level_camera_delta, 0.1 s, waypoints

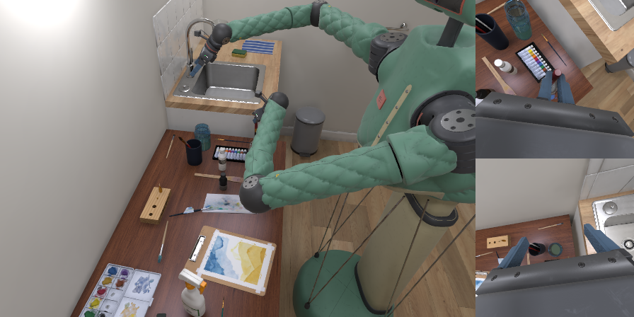R -183 694 1421, -61 79 5, 8 0 100, 109. L 113 874 1264, -35 78 51, 83 0 56, 12. Base. Camera 1130, 2 66 75, 100 -2 0

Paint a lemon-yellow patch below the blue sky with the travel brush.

R500500499499500499500 L490440490500500500488 B500500500
